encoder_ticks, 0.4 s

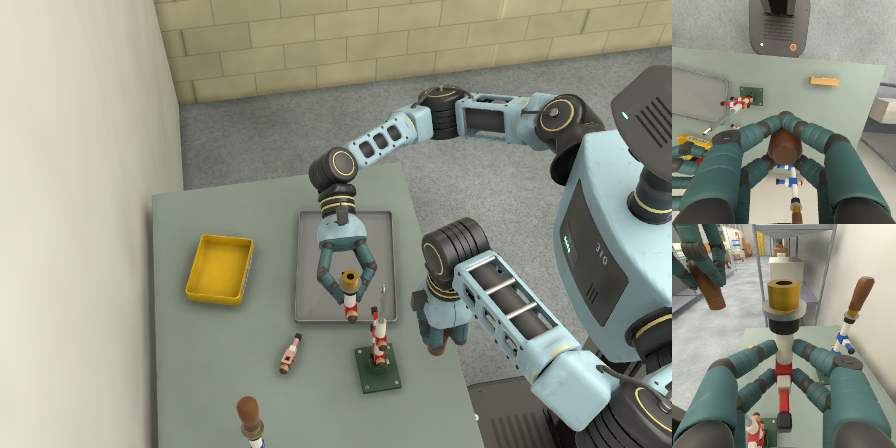R joints 50 48 -47 100 121 -59 32, 494 -52 340, 3 94 -35, 100 -4 0, 11, tips 18 -13 130, 19 15 131, -19 14 131, -19 -14 131. L joints 133 31 -108 111 -54 83 166, 379 73 395, 0 0 -100, -7 100 0, 0, tips 21 3 127, 19 -8 130, -19 -5 128, -19 6 129. Torso joints 721. Base. Camera 615 596 1403, -9 -60 -80, -99 17 -1
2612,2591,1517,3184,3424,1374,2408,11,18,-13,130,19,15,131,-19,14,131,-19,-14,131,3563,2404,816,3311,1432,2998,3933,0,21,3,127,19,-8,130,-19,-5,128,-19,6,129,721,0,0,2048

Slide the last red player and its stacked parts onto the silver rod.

2551,2735,1574,3334,3511,1385,2403,0,18,1,124,19,-11,118,-19,-10,118,-19,9,118,3563,2404,816,3311,1432,2998,3933,0,18,-19,112,19,31,97,-19,31,98,-19,-31,98,721,0,0,2048
